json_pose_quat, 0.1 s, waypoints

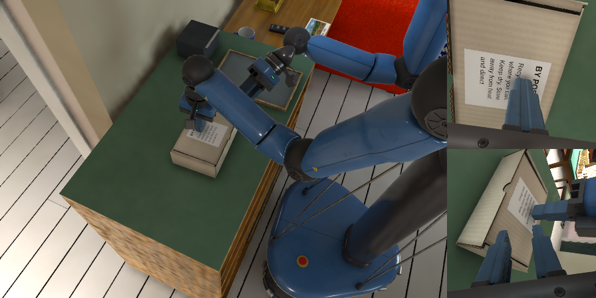R 445 -21 122, 46 72 -52, 34 39 85, 29. L 530 79 83, 3 0 -100, 100 -3 3, 0. Base. Camera 261 594 903, 19 -49 -85, -93 -36 0
{"right": {"position": [0.445, -0.021, 0.122], "rotation": [0.120, 0.275, 0.826, 0.476], "gripper": 0.029}, "left": {"position": [0.530, 0.079, 0.083], "rotation": [0.011, 0.716, 0.698, 0.012], "gripper": 0.000}, "base": [0.000, 0.000, 0.000]}

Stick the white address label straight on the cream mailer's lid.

{"right": {"position": [0.447, -0.054, 0.134], "rotation": [0.190, 0.191, 0.902, 0.339], "gripper": 0.050}, "left": {"position": [0.526, 0.079, 0.072]}}
